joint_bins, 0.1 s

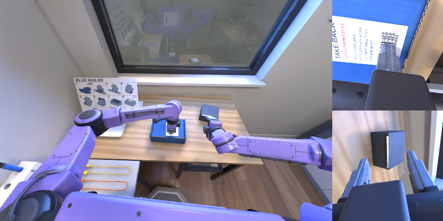R joints 106 62 51 139 -141 -79 33, 493 -196 167, 82 1 -57, 57 1 82, 60. L joints 75 20 91 94 -71 -105 18, 464 5 90, 1 0 -100, -100 -1 -1, 0. Torso joints 776. Base. Head 5 50. Camera 126 6 688, 64 6 -76, 9 -100 0

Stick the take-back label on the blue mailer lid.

128 128 128 128 128 128 128 162 136 131 129 133 138 123 132 0 128 128 128 128 128 128
